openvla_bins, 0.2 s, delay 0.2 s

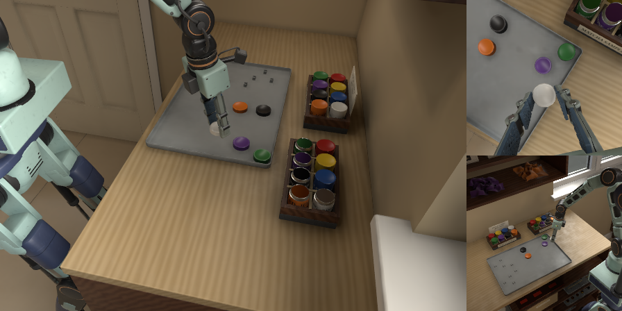R -38 -80 863, 14 64 75, 55 59 -60, 45. Base. Camera 637, 3 -73 -69

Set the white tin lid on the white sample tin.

157 145 110 128 128 128 66 128 128 128
